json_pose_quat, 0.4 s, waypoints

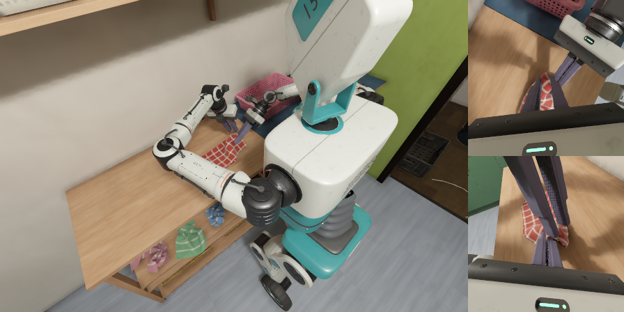R 472 -24 48, 10 78 -62, 86 -38 -34, 3. L 502 -33 99, 4 -33 -94, -86 -50 14, 22. Base. Camera -118 419 773, 54 -38 -75, -66 -75 -9
{"right": {"position": [0.472, -0.024, 0.048], "rotation": [0.353, -0.790, -0.431, -0.258], "gripper": 0.003}, "left": {"position": [0.502, -0.033, 0.099], "rotation": [0.138, 0.860, -0.482, 0.099], "gripper": 0.022}, "base": [0.000, 0.000, 0.000]}

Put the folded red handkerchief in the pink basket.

{"right": {"rotation": [0.352, -0.790, -0.431, -0.258], "gripper": 0.006}, "left": {"position": [0.501, -0.023, 0.133], "gripper": 0.030}}
